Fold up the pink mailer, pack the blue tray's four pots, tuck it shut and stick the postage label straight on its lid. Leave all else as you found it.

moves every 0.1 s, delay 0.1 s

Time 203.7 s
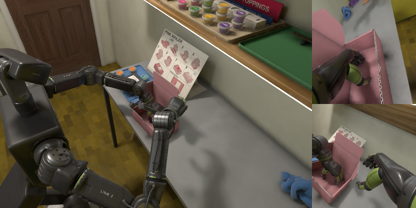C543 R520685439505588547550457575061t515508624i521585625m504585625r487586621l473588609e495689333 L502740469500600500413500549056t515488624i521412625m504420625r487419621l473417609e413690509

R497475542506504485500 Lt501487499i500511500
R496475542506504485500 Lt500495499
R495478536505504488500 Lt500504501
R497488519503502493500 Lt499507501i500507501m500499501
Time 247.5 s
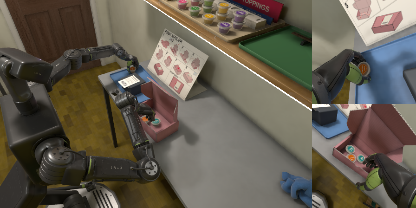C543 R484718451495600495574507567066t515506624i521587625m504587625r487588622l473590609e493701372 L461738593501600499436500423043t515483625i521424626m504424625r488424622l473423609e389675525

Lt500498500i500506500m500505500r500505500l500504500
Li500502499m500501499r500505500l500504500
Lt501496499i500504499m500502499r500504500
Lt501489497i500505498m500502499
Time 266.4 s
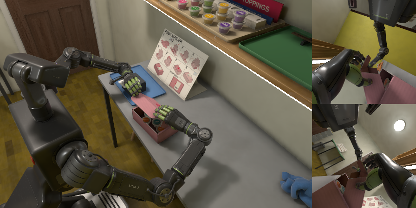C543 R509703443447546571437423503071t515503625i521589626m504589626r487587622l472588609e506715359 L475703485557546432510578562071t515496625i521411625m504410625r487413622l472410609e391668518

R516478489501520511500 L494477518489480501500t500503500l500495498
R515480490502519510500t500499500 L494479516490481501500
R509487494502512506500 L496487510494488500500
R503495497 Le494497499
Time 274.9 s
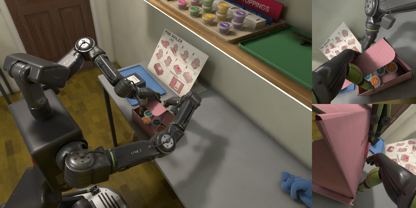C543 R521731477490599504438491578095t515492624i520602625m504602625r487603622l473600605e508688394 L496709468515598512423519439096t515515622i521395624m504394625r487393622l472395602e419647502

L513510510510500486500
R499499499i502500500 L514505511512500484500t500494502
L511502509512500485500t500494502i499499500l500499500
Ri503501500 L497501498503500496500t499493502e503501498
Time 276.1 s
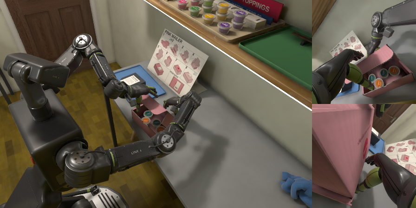C543 R522732477490599504438491578093t515492624i522599626m504602625r487603622l473600605e508688394 L490696464521596517425527440096t515511623i521394624m504394625r487393622l472396603e418641501

Ri499504499 L500492500
Ri499503499
hold
L499499499
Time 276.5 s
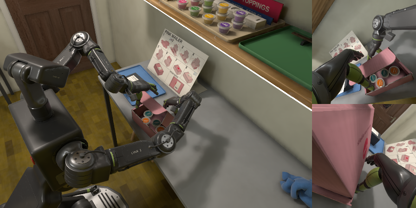C543 R522732477490599504438491578095t515492624i521602625m504602625r487603622l473600605e508688394 L491693464519597515424524440096t515512623i521394624m504394625r487393622l472397603e416638501

hold
hold
L499499500
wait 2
L499499500
hold
L499498500499499502500t500486502i500516502m500512500r500512500l500510505
L500497501497500503500
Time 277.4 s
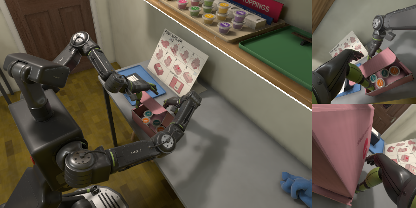C543 R522732477490599504438491578095t515492624i521603625m504602625r487603622l473600605e508688394 L490693464519597515424524440096t515511623i521395624m504394625r487394622l472397603e416638501

L501497501497500504500t500488501i501513500m500511500r500510499l500510504
L501497501497500505500t500494500i501509499m500512500r500510499l500511502
L502497501496500505500i500508500m500512500r500511500
L502497502496500504500i500505500m500505500r500505500
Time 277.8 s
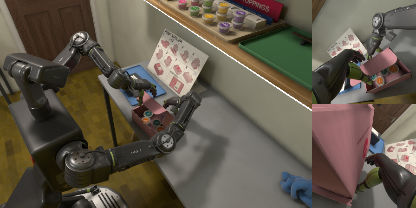C543 R522732477490599504438491578095t515492624i521603625m504602625r487603622l473600605e508688394 L491692465512599510423516439067t515496627i521414625m504412626r487411621l473414609e415638501

L501497502496500504500t500498498m500504500r500505500
L501496502497500505500t500496500m500501500
L501496502497501505500t500495500i500505499m500504499
L501497501496501504500t500491500i500508499m500505499r500508500l500507500
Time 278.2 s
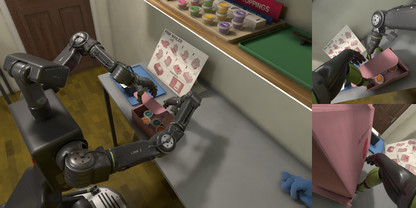C543 R521732477490599504438491578095t515492624i521603625m504602625r487603622l473600605e508688394 L492691466505600504422507438061t515493625i521418625m504417625r487417621l472416609e415639501

L501497502496500504500t500496500i500505500m500503500
L502497502497500505500t500495499i500500501r500498500l500498500
L502497501497500505500t500500499i500494501m500497501
L501497501496500504500t500501500
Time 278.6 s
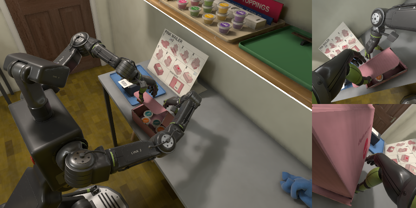C543 R522732477490599504438491578095t515492624i521603625m504602625r487603622l473600605e508688394 L493690467497600498422497438051t515486624i521422626m504420625r487419621l472417609e416639501

L502501502496500504500m500498500
L504509504496500505500
L503514503499500502500e504504499
L498515499504499495500e499503502
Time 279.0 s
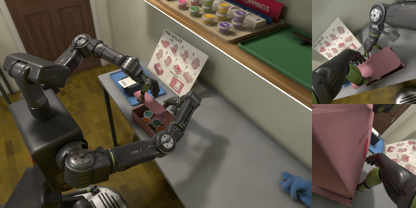C543 R522731477490599504438491578095t515492624i521603625m504602625r487603622l473600605e508688394 L494693468491599493422489438055t515489625i521419626m504418625r487418621l472416609e417641501

L492513495509499489500e497502503
L489513492512500485500
L489513491514500483500
L490514492514500482500t500498500
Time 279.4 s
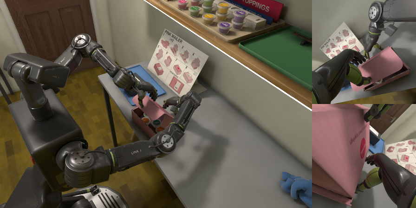C543 R521731477490599504438491578095t515492624i521603625m504602625r487603622l473600605e508688394 L491700466512599510423516438056t515489625i521419626m504418625r487418621l472416609e416642502

L494515495513500483500
L498516498511500485500
L503516502507500491500
Ri500499500 L507515506502500499500e505508499
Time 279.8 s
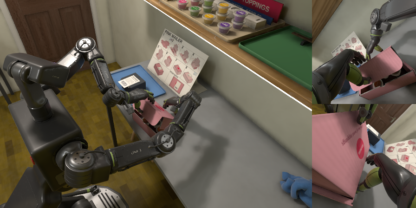C543 R522731477490599504438491578095t515492624i521603625m504602625r487603622l473600605e508688394 L490705465531592524428539443056t515489625i521419626m504418625r487418621l472416609e420645501

L509515507497500505500t500497500e500505502
L508515507493500509500
L505515505
Ri501501500 L500516501502500497500
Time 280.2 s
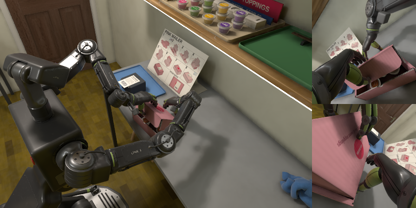C543 R522731477490599504438491578095t515492624i520602625m504602625r487603622l473600605e508688394 L494712467524595519425530441056t515489624i521419626m504418625r487418621l472416609e421648501

Ri502501500 L494516496506500492500
L491515493506500493500
L492511494504500495500t500496500
L495505496t500497500i500501500r500504500l500503500
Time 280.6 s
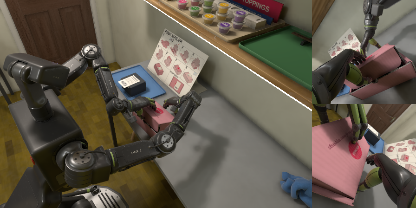C543 R522731477490599504438491578095t515492624i521603625m504602625r487603622l473600605e508688394 L491719466532591525428541444059t515490625i521416626m504416626r487418621l472416609e424654500

Lt500494500i500504500m500504500r500505500l500505500
Lt500493499i500506499m500505499
Ri501499500 Lr500501500
R500497500 L497501498498500503500t500496500i500502500m500502500l500499500e500498499
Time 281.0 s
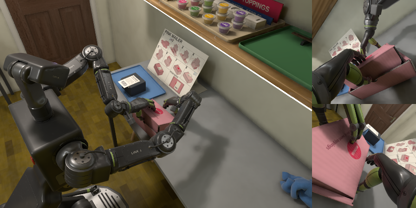C543 R522732477490599503438491578095t515492624i521602625m504602625r487603622l473600605e508688394 L491719466533591526429542444057t515489624i521417625m504416625r487420622l472420609e424655500

R502495501 L495500496495500507500t500500501i500499500m500499500r500499500e497494501
R503493503 L494498496493500509500t500502500i500497500m500498500r500498500l500497500
R503493503i499501500 L494498495492500509500i500499500
R503492503 L493499495493500508500
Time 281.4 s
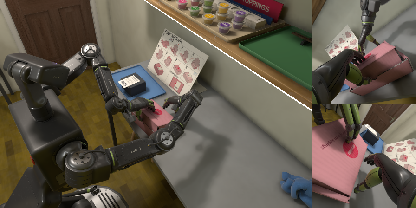C543 R523729478490599504438491578095t515492624i522602625m504602625r487603622l473600605e507685397 L489719464522596517425528440062t515490624i521413625m504412625r487418622l472418609e422652501

R502490502 L492501494496500506500
R501487501 L492504494499500502500m500503500
R500485500 L492508494503500497500i500502501
R499485499 L493511494505500494500m500504501
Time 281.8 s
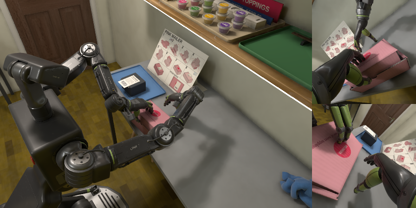C543 R524725479490599504438491578095t515492624i521603625m504602625r487603622l473600605e506683399 L486720462519597515424524440063t515490624i521413625m504411625r487418622l472417609e422652501

R499484499 L495514495506500492500e511510494
R499483499 L496514497506500492500m500504500
R499484499 L497513498505500494500m500504500
R499485499 L498511498504500495500
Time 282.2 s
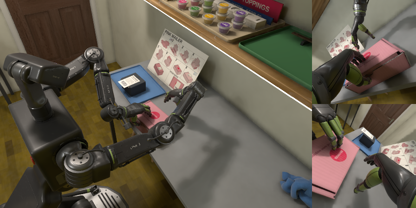C543 R524718479491599504438491578095t515492624i521603625m504602625r487603622l473600605e507679399 L485726461530592524428539443062t515490624i521414626m504413626r487418622l472417609e427658498

R498484499 L498510498503500496500m501505500
R498487499 L499508499502500497500
L499505499
R499498499 L499504499i500500499
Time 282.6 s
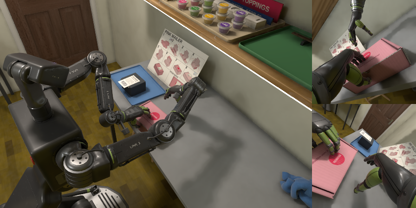C543 R524713479491599504438491578095t515492624i521603625m504602625r487603622l473600605e507677399 L485728461535589528430545444062t515490624i521414626m504412626r487418622l472417609e429661497

Lm501506499
Lm501507500
hold
Rt500506500i500493500m500493500r500495500l500495503 L499501499
R500498494499500499500t500512500i500487500m500487500r500489500l500490504 L498488498m500508500
R501498488499499498500t500511500i500488500m500487500r500489500l500490504 L497474498t500496500i500506500r500502500l500501500e493480504
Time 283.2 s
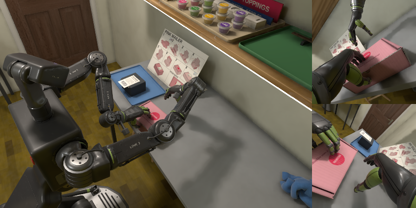C543 R524713478491600503438492578081t515499625i521594625m504595625r487597622l473595607e508677398 L485727461534590528430544444060t515490624i521414625m504417626r487418622l472417609e429660497

R500497485499499498500t500510500i500488500m500488500r500489500l500492502 L496465502498501502500m500505499e485472509
R499497485499500498500t500512500i500488500m500488500r500488500l500485501 L493466509496503507500t500499500i500501500m500501500r500502500e473471516
R500497486498500498500t500512500i500488500m500488500r500488500 L488473528491506516500t500495500i500502500m500502500e447469530
R500498487t500510500i500488500m500488500r500488500l500489500 L484480544486510525500t500500501i500501500m499500500e427474536
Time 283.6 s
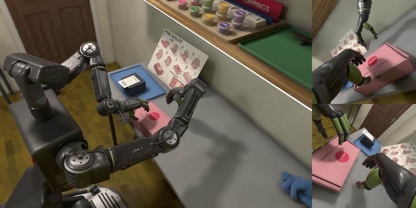C543 R525713473494600502437495578054t515511625i521581625m504581625r488583622l473580610e511679392 L482715463528594522424535445053t515487624i521418625m504421625r487420622l472418609e423651501

R499497488498499498500t500509500i500495500m500495500r500488500l500496500 L483482550484513528500t500496500i500503500m500501500e427483530
R499497488t500508500i500495500m500495500r500495500l500496500 L484483547484514526500i500504500m500502500r500503500l500503500e444491518
R501498486499500498500t500501500m500499500r500496500 L486486538489521522500t500495499i500502500m500501500
R501498485498500498500t501509498i500491499m500495500 L488490531496530518500t500499500i500502500m500502500
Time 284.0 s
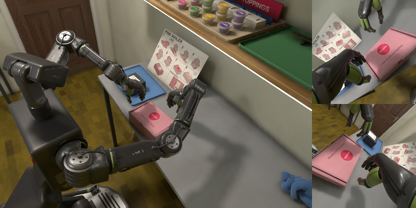C543 R525712467497600499436499577034t515522625i521572625m504572625r488572622l473573609e513680387 L474708483492600498409492458046t515483624i521422625m504423625r487422622l472420609e394642513

R501497485498499498500t500504499i500498500m500499500 L490492526501535514500t500496500i500502500
R501497486t501511498i500496499m500497499 L490494524503538512500t500501500i500501500m500501500
R501498486499500499500t500498501i500503500m501500500e505498489 L490494524503539512500
R501497486498500498500 L490495524503539512500
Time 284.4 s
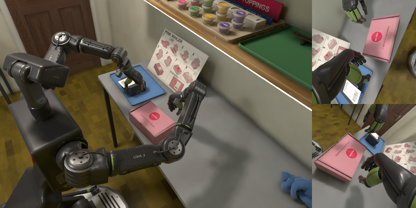C543 R526711461499600497436502577022t516530623i521566625m504569625r488570622l473572609e515680382 L469704496473596509404472509043t515481624i521424625m504424625r487423622l472421609e387645515

R501497486498499498500m500501501 L490495523503539511500e510503499
R501498486498499498500 L489495523503539511500
R500498486499500498500 L489495524504539511500
R500497486499500498500 L489496523504539510500
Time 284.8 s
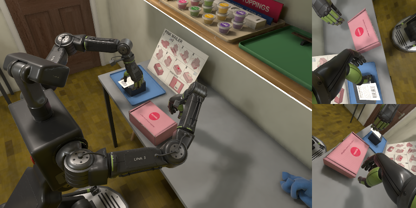C543 R527711455503600494435507576029t515525625i521569625m504570626r488570622l473572609e517680377 L465702508469590531431456557044t515483624i521424625m504424625r487423622l472421609e390647515

R501497486498499498500 L490497521503539506500e506502499
R501497486 L489498520503539502500e498502501
R500497486498500498500 L488498520502540500500e493502502
R500497486498500498500 L489498520502540500500
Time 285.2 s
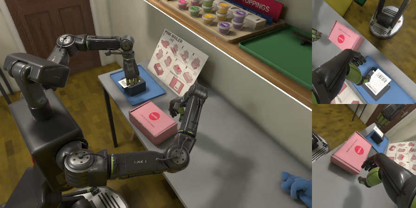C543 R528710449505600492435510576029t515525625i521569625m504570626r488570622l473572609e518680371 L461702519487586549477449583044t515483624i521424625m504424625r487423622l472421609e392648515

R500497486499499498500 L489498521502540500500
R501498486499499498500 L489499521502540500500
R501498486498500498500 L489499522502540500500
R501497486498500499500 L489499522502540500500e489503503
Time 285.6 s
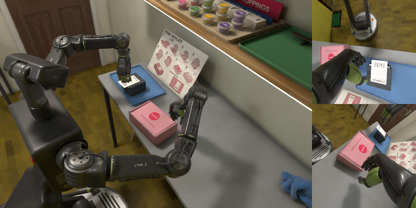C543 R528709444509599489435514575029t515525625i521569625m504570626r488570622l473572609e519680367 L457701528519584550528446580044t515483624i521424625m504424625r487423622l472421609e387651517

R500497487498499498500 L490499522502539499500e487501502
R500498487 L490499522502537499500e488502502
R500499491499500499500 L494499513501525500500
L498499504
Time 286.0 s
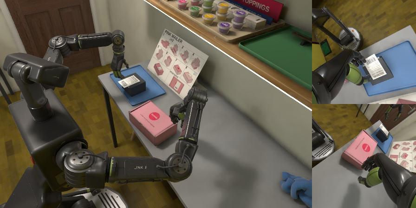C543 R529709438511599487435517574029t515525625i521569625m504570626r488570622l473572609e520679362 L454701537544583534565444551044t515483624i521424625m504424625r487423622l472421609e381652518

hold
hold
hold
hold
L500498498
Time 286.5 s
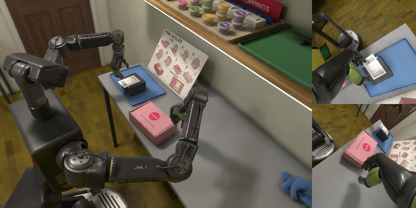C543 R529709438511598487435518574029t515525625i521569625m504570626r488570622l473572609e520679362 L454701538545583533567444549044t515483624i521424625m504424625r487423622l472421609e380652518

hold
L500498498
hold
hold
hold
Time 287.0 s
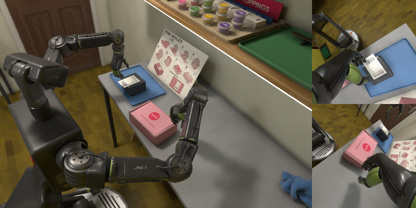C543 R529709438512598487435518574029t515525625i521569625m504570626r488570622l473572609e520679362 L454701537545583533567444549044t515483624i521424625m504424625r487423622l472421609e380652518

L492511495501500498500t500498500i500501500r500502500l500502500
L485522491503500497500t500493500i500503500m500502500
L481527490503500497500t500498500i500501500m500501500
L483527491502500497500t500495500i500503500m500502500r500505500l500504500
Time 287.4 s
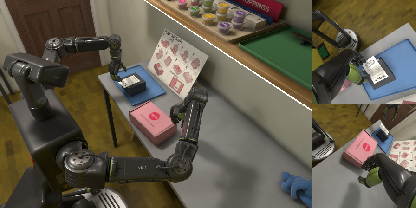C543 R529709438511598487435518574029t515525625i521569625m504570626r488570622l473572609e520679362 L449709534548580535565440547038t515479624i521426625m504425625r487425622l472423609e372656519

L489524494502500497500t500501500i499500500m500501500
L496521497502500497500t500496500i500502500m500501500
L501519500t500499500i500503500m500504500e498503500
L503516502501500499500t500497500i500501500m500501500e502502500
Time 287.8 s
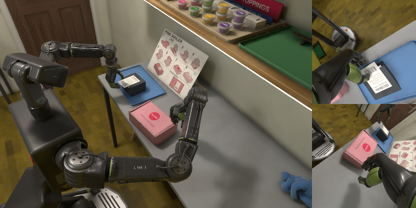C543 R529709438512598487435518574029t515525625i521569625m504570626r488570622l473572609e520679362 L447718533551577537563437546035t515477624i521427625m504426625r487429622l472426609e368660519

L505511503501500499500t500501500i500502500m500503500
L506507504t500497500m500501500
Lt500501500i500499500m500499500
L501500500i500501500m500501500
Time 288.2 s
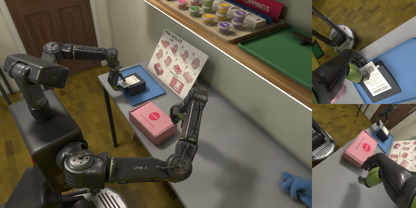C543 R529709438512598487435518574029t515525625i521569625m504570626r488570622l473572609e520679362 L449723535552577538562436545031t515475624i521429625m504429625r487429622l472427609e370661519

Li500501500m500501500
Lt500496500i500504500m500505500r500505500l500506500
Li500504500m500505500
Lt500496500i500504500m500505500r500505500l500505500
Lt500496500i500504500m500505500r500505500l500505500
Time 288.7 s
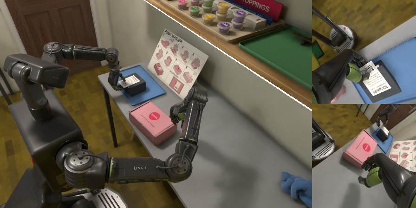C543 R529709438512598487435518574029t515525625i521569625m504570626r488570622l473572609e520679362 L449723535552577538562436545026t515474624i521432625m504433625r487433622l472431609e370661519

Lt500496500i500504500m500505500r500505500l500505500
Lt500496500i500504500m500505500r500505500l501505500
Lt500496500i500505500m500505500r500505500l501505500
Lt500496500i500505500m500505500r500505500l500505500
